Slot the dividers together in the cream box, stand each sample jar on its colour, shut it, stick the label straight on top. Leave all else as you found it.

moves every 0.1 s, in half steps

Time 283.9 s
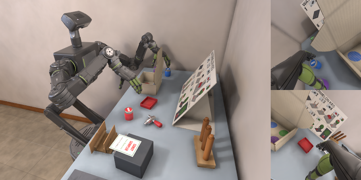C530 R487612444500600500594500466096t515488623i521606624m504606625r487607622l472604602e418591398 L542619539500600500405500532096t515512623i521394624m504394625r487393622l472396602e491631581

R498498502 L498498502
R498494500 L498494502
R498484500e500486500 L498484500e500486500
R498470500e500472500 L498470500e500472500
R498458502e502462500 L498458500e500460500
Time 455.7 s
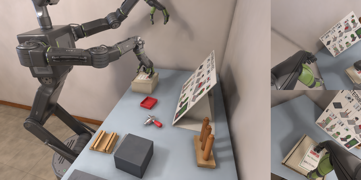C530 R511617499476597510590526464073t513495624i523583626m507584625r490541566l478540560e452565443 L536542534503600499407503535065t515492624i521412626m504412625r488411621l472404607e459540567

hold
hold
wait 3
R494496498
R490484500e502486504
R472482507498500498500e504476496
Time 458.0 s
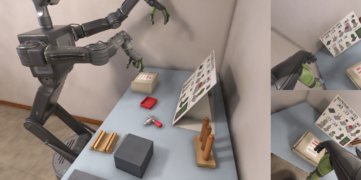C530 R496607502486599507593516466082t511488623i524585626m507584625r490541566l478540560e453559437 L536542534503600499407503535065t515492624i521412626m504412625r488411621l472404607e459540567

R473444439506492496500
R455452436
R441450447496506502500e492470450
R436454459492510506500e493450474 Le500492502
R457470480492508506500e496458490
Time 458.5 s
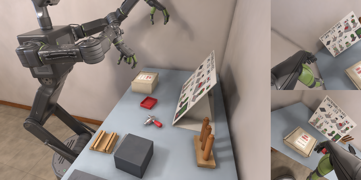C530 R483594489486599507592516464082t511488623i524585626m507584625r490541566l478540560e451550421 L536542534503600499407503535065t515492624i521412626m504412625r488411621l472404607e458540568

hold
hold
hold
hold
hold
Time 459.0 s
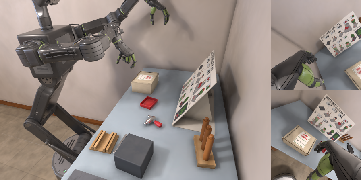C530 R482594489484599506591517463082t511488623i524585626m507584625r490541566l478540560e451548421 L536542534503600499407503535065t515492624i521412626m504412625r488411621l472404607e458540568

hold
hold
R498498498
hold
hold
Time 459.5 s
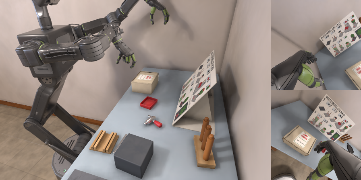C530 R482594489484599505591517463082t511488623i524585626m507584625r490541566l478540560e451548421 L536542534503600499407503535065t515492624i521412626m504412625r488411621l472404607e458540568

hold
hold
hold
hold
hold
